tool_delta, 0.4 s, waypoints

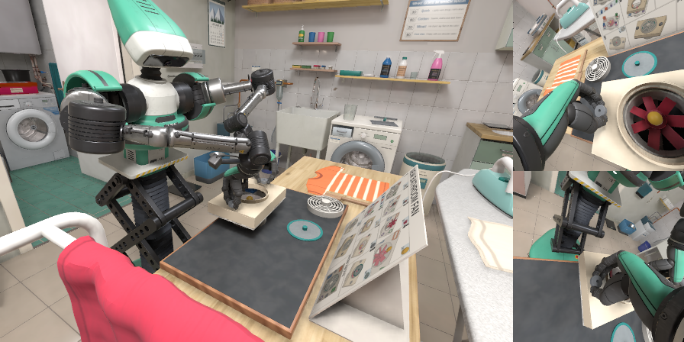R -49 367 647, 0 100 0, -48 0 87, 17, tips 15 32 123, 24 63 124, 6 64 124, -10 40 62, -21 39 56. L 44 366 821, 0 100 0, -100 0 -5, 17, tips 16 -31 124, 23 -63 125, 6 -64 126, -10 -40 64, -21 -39 58. Base. Camera 498, 2 38 93, 100 -5 0

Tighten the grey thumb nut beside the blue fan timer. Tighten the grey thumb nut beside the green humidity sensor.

R500501499500500598484t505534484i497482493m499482493r500500496l501501497 L499501499499500598484t502469487i498514495m499517492r500500496l501499496 B500500500
